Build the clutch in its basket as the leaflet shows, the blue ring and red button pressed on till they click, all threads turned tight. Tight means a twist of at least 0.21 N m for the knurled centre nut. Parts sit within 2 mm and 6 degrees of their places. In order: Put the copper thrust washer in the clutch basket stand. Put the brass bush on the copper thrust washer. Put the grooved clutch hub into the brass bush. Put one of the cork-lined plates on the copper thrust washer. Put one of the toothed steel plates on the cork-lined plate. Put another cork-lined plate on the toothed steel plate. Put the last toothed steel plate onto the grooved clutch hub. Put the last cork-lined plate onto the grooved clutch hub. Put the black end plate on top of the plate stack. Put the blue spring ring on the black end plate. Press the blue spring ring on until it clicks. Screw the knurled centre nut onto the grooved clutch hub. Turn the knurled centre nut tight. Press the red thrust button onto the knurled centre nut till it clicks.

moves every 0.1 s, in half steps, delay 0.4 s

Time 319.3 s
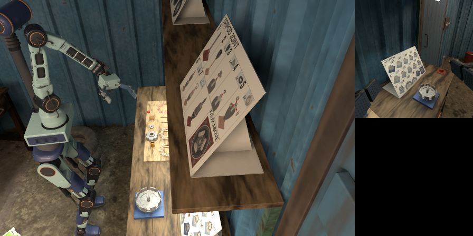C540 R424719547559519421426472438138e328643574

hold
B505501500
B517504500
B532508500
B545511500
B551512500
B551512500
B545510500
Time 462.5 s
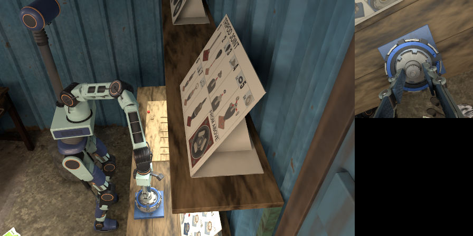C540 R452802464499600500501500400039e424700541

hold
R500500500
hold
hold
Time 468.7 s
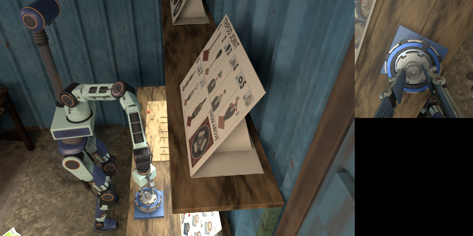C540 R452803464499600501453500411039e426703542

R498500501500466500500
R500500500500488500500
hold
hold
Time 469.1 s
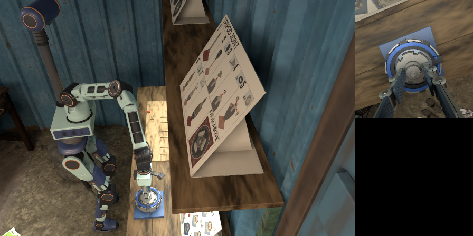C540 R452803464499600500506500400039e424700540

hold
R500498500500500500477
hold
R500500500
hold
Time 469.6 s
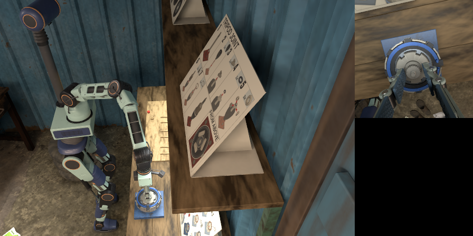C540 R452803464499600500512500401039e424699540

hold
hold
hold
hold
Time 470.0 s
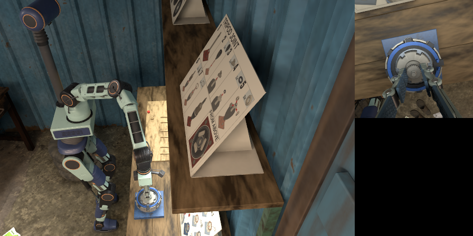C540 R452802464499600500512500401029e424699540

R501500497499526498500
R501500497499554498500
R501500497500580500500
R501500497500600500500
R501500497500608500500
R501500497500610500500
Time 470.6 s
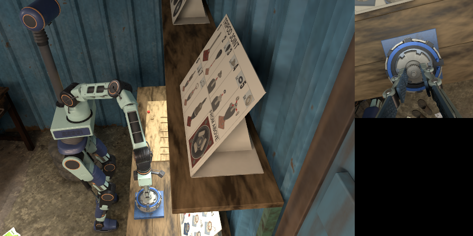C540 R452802464500600500493500400029e424700541

R501500497498610501500
R499500496498610501500
R499500496498608501500
R499500496498610501500
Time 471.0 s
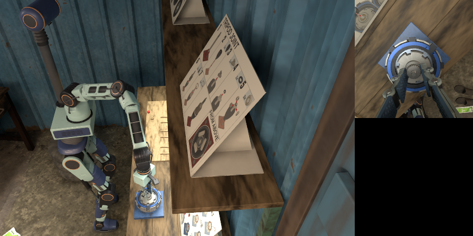C540 R452803464500600501425500434029e427704543

R498500497498610501500
R498500497498612501500
R498500497498610501500
R498500497498610501500
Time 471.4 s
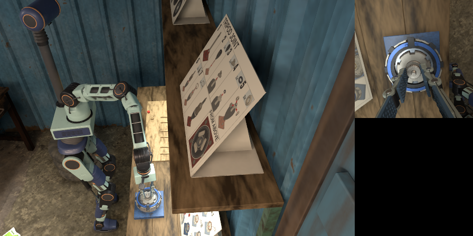C540 R453803464500600501400500498029e429708545

R498500497498610501500
R498500497498610501500
R496500498500610500500
R496500498500612500500
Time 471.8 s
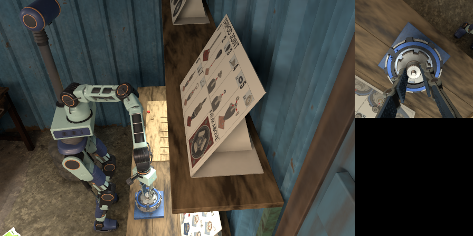C540 R453803464500600501439500579029e431711547

R496502498500612500500
R496502498500612500500
R496502498501608502500
R497502499501604502500e505522504
